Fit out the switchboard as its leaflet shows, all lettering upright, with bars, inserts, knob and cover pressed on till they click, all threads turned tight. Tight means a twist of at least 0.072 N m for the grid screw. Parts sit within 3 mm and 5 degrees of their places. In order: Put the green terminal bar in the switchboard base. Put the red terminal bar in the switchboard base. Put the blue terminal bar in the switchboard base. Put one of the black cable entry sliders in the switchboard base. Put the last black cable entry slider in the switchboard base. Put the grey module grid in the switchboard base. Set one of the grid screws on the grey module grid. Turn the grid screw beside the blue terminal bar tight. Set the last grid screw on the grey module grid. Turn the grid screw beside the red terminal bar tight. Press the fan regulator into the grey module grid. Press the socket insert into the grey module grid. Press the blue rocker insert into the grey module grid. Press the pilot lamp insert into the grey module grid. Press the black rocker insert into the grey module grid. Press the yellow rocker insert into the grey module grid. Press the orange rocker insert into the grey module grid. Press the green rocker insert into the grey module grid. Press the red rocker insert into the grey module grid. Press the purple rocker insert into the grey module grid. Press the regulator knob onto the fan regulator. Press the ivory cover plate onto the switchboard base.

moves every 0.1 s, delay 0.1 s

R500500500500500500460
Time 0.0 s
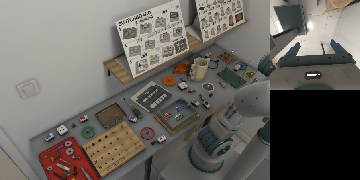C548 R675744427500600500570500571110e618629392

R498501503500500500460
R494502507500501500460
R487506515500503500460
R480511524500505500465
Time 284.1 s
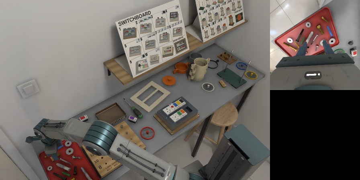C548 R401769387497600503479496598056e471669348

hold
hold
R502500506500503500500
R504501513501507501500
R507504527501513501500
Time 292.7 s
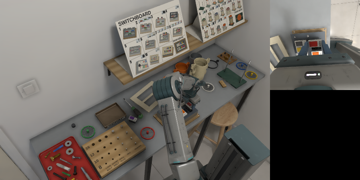C548 R584774467518598513559500419046e530667401

hold
hold
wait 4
R500502500
R500505500
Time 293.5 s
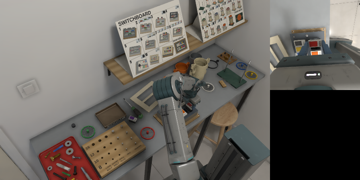C548 R585773466518598513559500419046e530666400

R500509500
R500512500
R500513500
R500512500
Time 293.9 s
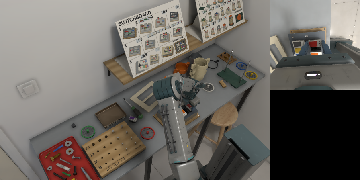C548 R585777466518598513559500419046e531668401

R500510500
R500508500
R500508500
R500510500
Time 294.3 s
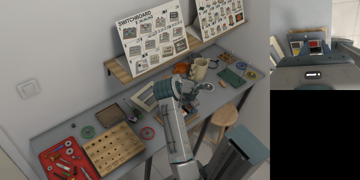C548 R585780466518598513559500419046e531670403

R500511500
R500510500
R500507500
R500504500
R500502500
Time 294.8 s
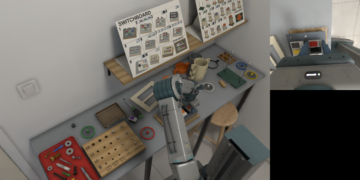C548 R584780466518598513559500419046e531670403

R500501500500500500510
R500501500500500500506
hold
hold
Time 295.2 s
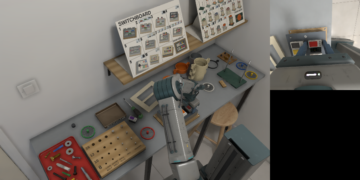C548 R585780466517598513559500419053e531670403

hold
hold
R500494500
R499488500
R494484499500499500500
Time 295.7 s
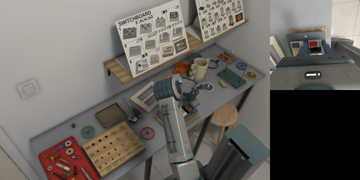C548 R585779466518598513559500419052e531669402

R487486497500498500500
R472488495500496500500
R457491493500493500504
R445494491499491500500
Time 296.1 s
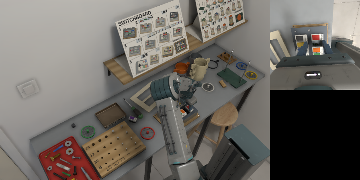C548 R577774465517598514562500422052e528665399

R440497490499490500500e467491481
R438501489499490501500e467493481
R437503489500490501500
R438505489500490500500
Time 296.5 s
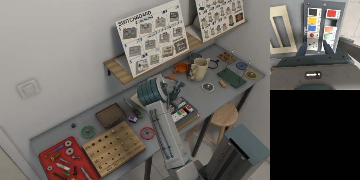C548 R553773461514598515572500431056e515661391

R438506490500490500500
R437508490500490500500
R438509490500490500500
R438511490500490500500
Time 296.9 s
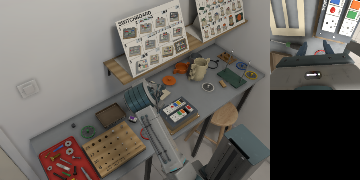C548 R527776457512598517581500442056e503660384

R440512491500490500500
R445514492500490500500
R455515493500492500500
R469514496500495501500
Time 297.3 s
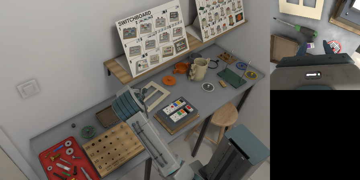C548 R504781454510598519589500454056e493664378

R484512498500497501500
R494507499
hold
hold
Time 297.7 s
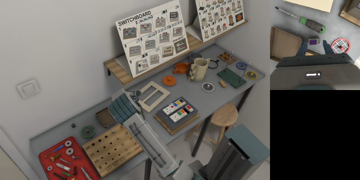C548 R498785454509598519590500457056e489667378

R500500500
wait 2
R500502501500500499500
R500505502
R499509502
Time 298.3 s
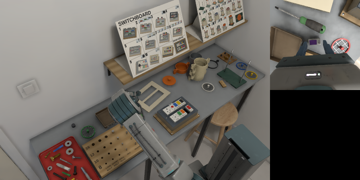C548 R498785454509598519590500457056e489668378

R500512501
R500511501
R500508500
hold
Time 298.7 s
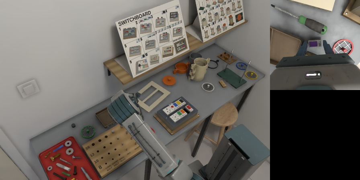C548 R498790454510598519590500457056e488671380

hold
hold
R500500500500500500460
R500500500500500500460
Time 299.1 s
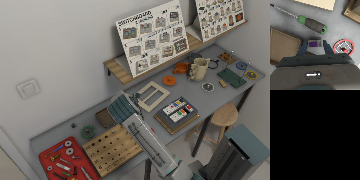C548 R498790454510598519590500457055e488671380

R500500500500500500460
R500500500500500500490
R500500500500500500490
R500500500500500500490
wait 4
R500494500
R501486500
R503475500
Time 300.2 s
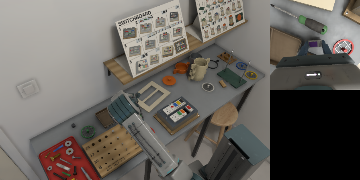C548 R498789454510598519590500457046e488671380

R507469499500501500500
R517466499500504500500
R530469499499506500500
R544475501499509500500
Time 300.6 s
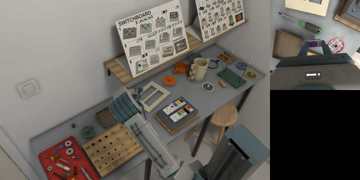C548 R502777454510598519589500454046e491664376

R555481503499510500500
R560487506500511500500
R562490507500511500500
R562493508500511500500
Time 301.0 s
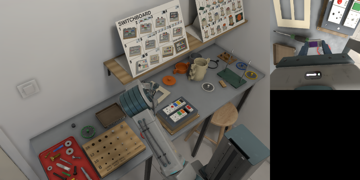C548 R524769455512598517582500442046e500657378

R562494509500511500500
R562495510500511500500
R562496510500510499500
R561498510500510499500
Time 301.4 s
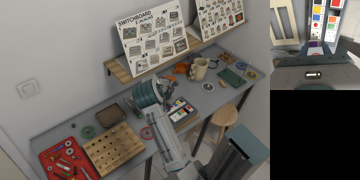C548 R549767458514598514572500430046e510656385

R560500509501510499500
R555503508501509500500
R547505507501508500500
R532507505500505500500
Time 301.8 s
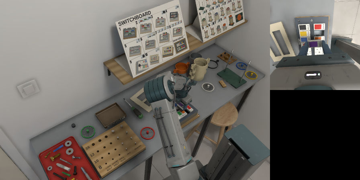C548 R572768461516598513562500421046e521659393

R518508502500503500500
R507506500
R502502500
hold
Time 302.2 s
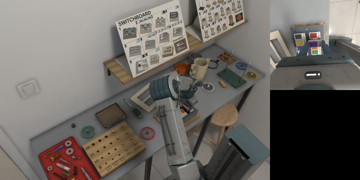C548 R579770462517598512559500419046e527662397

hold
R500500500
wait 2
R500502500
R500504500
R500508500
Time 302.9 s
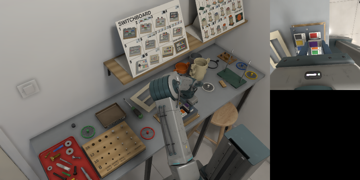C548 R579771462517598512559500419046e527662397

R500512499
R501515499
R501516499
R500514500
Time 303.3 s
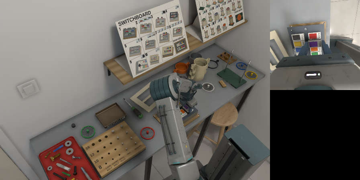C548 R580776462517598512559500419046e527664398

R500513500
R500510500
R500508500
R500507500
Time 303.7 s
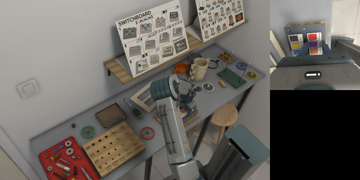C548 R579780462517598512559500419046e528667400

R500510500e497508504
Re498507503
hold
R500506500
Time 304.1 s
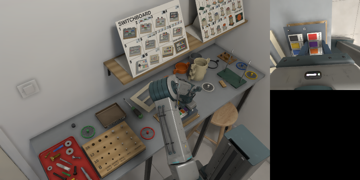C548 R579780462517598513559500419046e527668401

R500503500
R500502500
R500501500500500500510
R500500500500500500506
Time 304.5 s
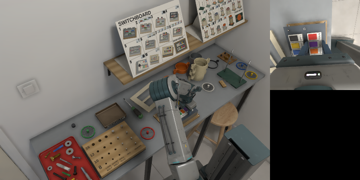C548 R579780462517598512559500419046e527668400

hold
R500499500
hold
hold
R500494500
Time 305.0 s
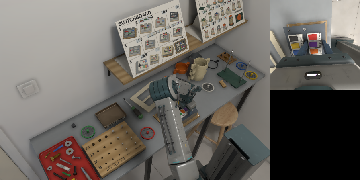C548 R580780462517598512559500419052e527668400

R499488500
R493485499500498500500
R483486497499495500500
R467489494499491501500
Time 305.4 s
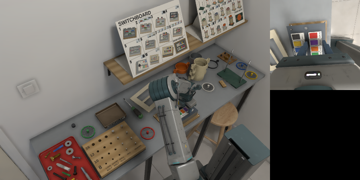C548 R578776462517598513560500420052e526666399

R452493492498487501500
R441496491498484501500
R435498490498482501480
R433500490498482501500
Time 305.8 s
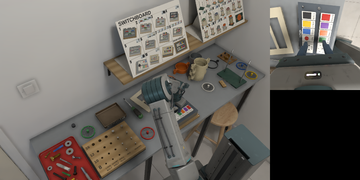C548 R558773459513598513574499433052e519660393

R433501490498481501500
R433502491498481501500
R433502491499481501500
R433502491499481501500
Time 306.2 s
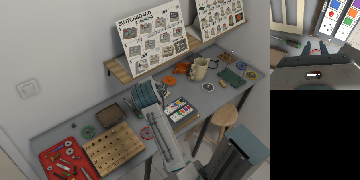C548 R531774456509599514589499455032e509657385

R433502491499481501500
R434502492499481501500
R433503492500481501500
R433503492500481501500
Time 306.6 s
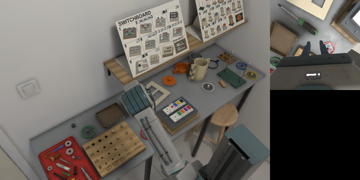C548 R504775453504599514598499480032e501658379

R433503492500480501500
R433502493500480501500
R433502492500480501500
R433503492500481501500
